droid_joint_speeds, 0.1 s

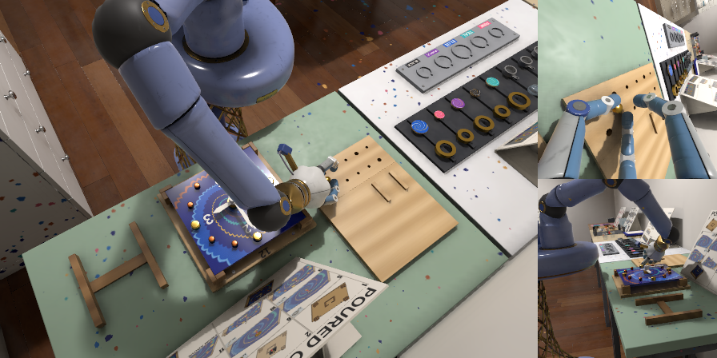R joints 47 70 39 95 8 57 -71, 463 49 39, -21 79 -57, 75 51 43, 22, tips 0 -19 146, 16 9 146, -17 10 147. Torso joints 586. Base. Camera 721 -294 715, -41 29 -86, 55 83 1

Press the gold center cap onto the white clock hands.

[0.00, 0.00, 0.00, 0.00, 0.00, 0.00, 0.00, 0.84, 0.000, 0.000, 0.000, 0.000, 0.000, 0.000, 0.000, 0.000, 0.000, 0.000, 0.000, 0.000, 0.00]
